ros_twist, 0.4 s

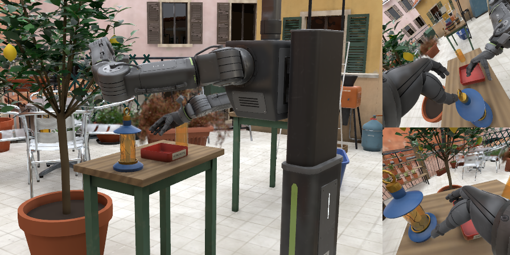R 526 46 134, 26 72 -64, 94 -34 0, 80, tips 12 -7 104, 18 85 106, 3 86 105, -10 86 102, -24 85 87. L 565 161 294, -6 -20 -98, -50 85 -15, 50, tips 13 -8 105, 20 -70 106, 5 -71 105, -8 -34 56, -18 -33 50. Base. Camera -669 1188 448, 65 -74 -18, -75 -66 0

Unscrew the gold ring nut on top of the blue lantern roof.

right_twist: {linear: {x: 0.000, y: 0.000, z: 0.000}, angular: {x: 0.00, y: 0.00, z: 0.00}}
right_gripper: {position: 0.079}
right_thumb: {thumb_x: 0.000, thumb_y: 0.000, thumb_z: 0.000}
right_index: {index_x: 0.000, index_y: 0.000, index_z: 0.000}
right_middle: {middle_x: 0.000, middle_y: 0.000, middle_z: 0.000}
right_ring: {ring_x: 0.000, ring_y: 0.000, ring_z: 0.000}
right_little: {little_x: 0.000, little_y: 0.000, little_z: 0.000}
left_twist: {linear: {x: 0.002, y: -0.001, z: -0.068}, angular: {x: 0.36, y: -0.14, z: -0.30}}
left_gripper: {position: 0.050}
left_thumb: {thumb_x: 0.000, thumb_y: 0.000, thumb_z: 0.000}
left_index: {index_x: 0.000, index_y: 0.000, index_z: 0.000}
left_middle: {middle_x: 0.000, middle_y: 0.000, middle_z: 0.000}
left_ring: {ring_x: 0.000, ring_y: 0.000, ring_z: 0.000}
left_little: {little_x: 0.000, little_y: 0.000, little_z: 0.000}
cmd_vel: {linear: {x: 0.000, y: 0.000}, angular: {z: 0.000}}
